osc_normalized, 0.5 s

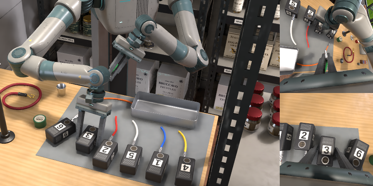R 645 -405 27, 26 -27 -93, -72 -69 0, 74. L 462 -250 165, 5 -61 -79, -34 -75 56, 9. Camera 1756 -732 1174, -71 34 -62, 40 91 4

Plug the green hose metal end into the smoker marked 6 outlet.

[-0.050, 0.045, 0.164, 0.001, 0.001, -0.008, -0.15, 0.000, 0.000, 0.000, 0.000, 0.000, 0.000, 1.00]
